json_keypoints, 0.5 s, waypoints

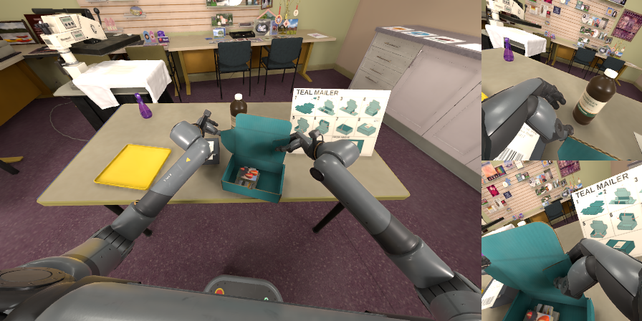R 591 -96 879, 14 81 -57, 97 -23 -8, 2, tips 17 33 122, 24 51 123, 6 53 123, -13 54 120. L 671 159 877, 50 -60 -63, -75 -66 4, 44, tips 17 -17 123, 26 -77 125, 6 -78 124, -15 -78 121. Base. Head 6 49. Camera 126 7 1309, 66 6 -75, 10 -100 0
{"right": {"points": [573.4, -193.5, 946.9, 579.7, -93.8, 879.5, 601.5, -98.9, 877.7], "thumb": [16.8, 32.8, 121.9], "index": [23.9, 51.0, 123.4], "middle": [5.6, 52.6, 123.4], "ring": [-13.2, 54.2, 120.1]}, "left": {"points": [611.6, 231.0, 952.8, 647.3, 137.8, 878.9, 695.2, 180.4, 876.1], "thumb": [16.7, -16.9, 123.2], "index": [26.3, -77.4, 124.8], "middle": [5.6, -77.8, 124.3], "ring": [-15.3, -77.8, 121.4]}, "base": [0.0, 0.0, 0.000], "head": [0.097, 0.850]}

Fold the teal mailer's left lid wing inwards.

{"right": {"points": [574.2, -191.7, 940.6, 581.2, -92.5, 872.6, 600.6, -97.1, 870.9], "thumb": [16.8, 53.8, 114.9], "index": [22.8, 36.9, 117.4], "middle": [5.6, 45.5, 120.0], "ring": [-13.3, 51.8, 119.2]}, "left": {"points": [557.6, 208.1, 955.7, 623.9, 135.4, 879.6, 654.0, 194.0, 878.3], "thumb": [16.9, -15.5, 123.3], "index": [25.9, -78.1, 124.6], "ring": [-15.4, -78.0, 121.5]}, "head": [0.095, 0.849]}
